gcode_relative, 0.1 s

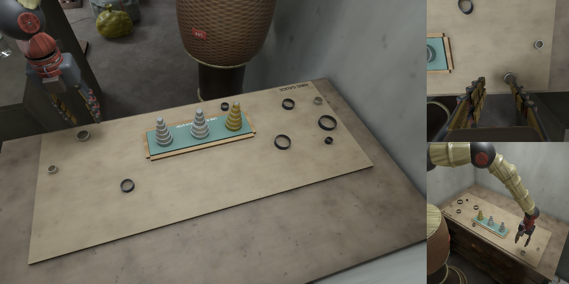R 686 -72 115, -1 1 -100, 73 -68 -1, 53. Camera 887 446 635, -50 -27 -83, -51 86 3

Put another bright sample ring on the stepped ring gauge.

G91 G1 X5.1 Y-8.7 Z-15.8
